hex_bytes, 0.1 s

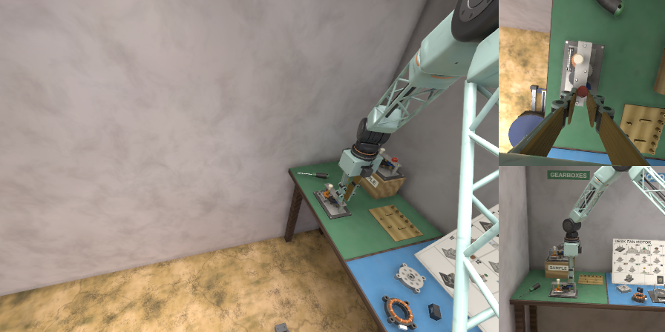R 435 675 606, 0 100 0, 98 0 21, 24. Camera 1598, 0 63 77, 100 0 0

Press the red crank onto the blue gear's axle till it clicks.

8017FF800800800800EED
